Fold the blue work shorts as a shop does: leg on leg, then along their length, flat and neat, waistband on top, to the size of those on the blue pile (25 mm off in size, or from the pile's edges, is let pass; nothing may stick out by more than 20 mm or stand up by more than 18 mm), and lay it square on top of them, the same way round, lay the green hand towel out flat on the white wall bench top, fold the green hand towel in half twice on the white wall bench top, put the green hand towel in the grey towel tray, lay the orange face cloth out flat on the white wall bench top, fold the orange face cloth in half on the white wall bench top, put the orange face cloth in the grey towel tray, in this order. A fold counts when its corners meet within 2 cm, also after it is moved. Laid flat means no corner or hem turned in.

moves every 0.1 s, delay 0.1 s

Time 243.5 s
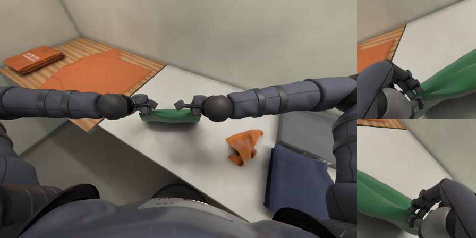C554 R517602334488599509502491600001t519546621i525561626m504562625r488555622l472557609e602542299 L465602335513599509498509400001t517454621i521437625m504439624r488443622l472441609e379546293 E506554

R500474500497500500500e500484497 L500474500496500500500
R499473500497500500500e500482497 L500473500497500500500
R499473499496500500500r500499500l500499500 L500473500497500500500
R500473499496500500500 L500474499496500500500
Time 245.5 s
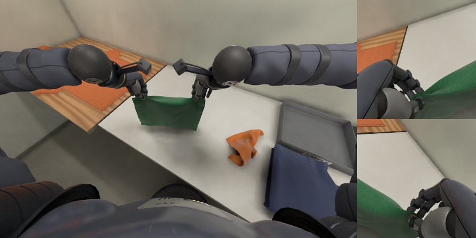C554 R517581332488599500502501600001t519546622i525561626m504562625r488554621l472556609e603530296 L465581334513599499498500400001t517455621i521437625m504439624r488444622l472441609e379536291 E506554

hold
hold
hold
hold
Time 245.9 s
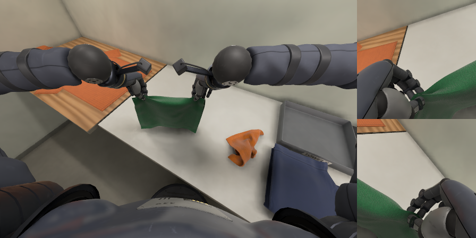C554 R517581332488599500502501600001t519546622i525561626m504562625r488554621l472556609e603530296 L465581334513599499498500400001t517455621i521437625m504439624r488444622l472441609e379536291 E506554

hold
hold
hold
hold
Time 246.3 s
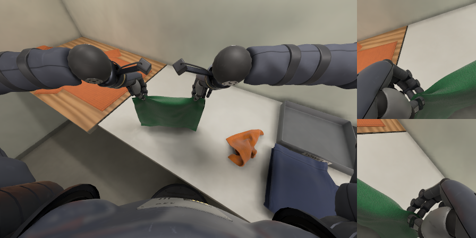C554 R517581332488599500502501600001t519546622i525561626m504562625r488554621l472556609e603530296 L465581334513599499498500400001t517455621i521437625m504439624r488444622l472441609e379536291 E506554

hold
hold
hold
hold
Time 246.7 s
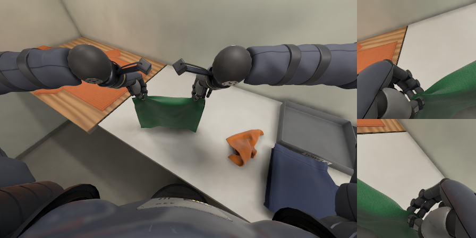C554 R517581332488599500502501600001t519546622i525561626m504562625r488554621l472556609e603530296 L465581334513599499498500400001t517455621i521437625m504439624r488444622l472441609e379536291 E506554

hold
hold
hold
hold
